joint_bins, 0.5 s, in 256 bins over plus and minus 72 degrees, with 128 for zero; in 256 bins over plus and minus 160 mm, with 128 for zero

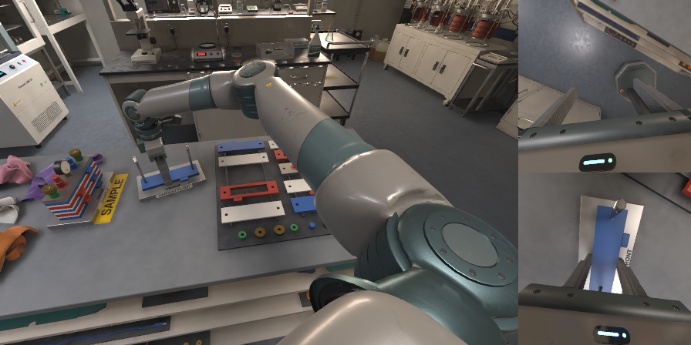R joints 93 25 -108 65 100 -76 -34, 751 -217 36, 0 0 -100, -95 31 0, 55. L joints 136 68 -95 121 -54 112 -121, 385 379 380, -1 -1 -100, 0 -100 1, 128. Torso joints 706. Base. Head -43 42. Camera 116 -56 577, 54 -51 -68, -69 -73 0

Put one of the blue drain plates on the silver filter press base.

128 128 128 128 128 128 128 140 128 128 128 128 128 128 128 255 128 128 128 128 128 128
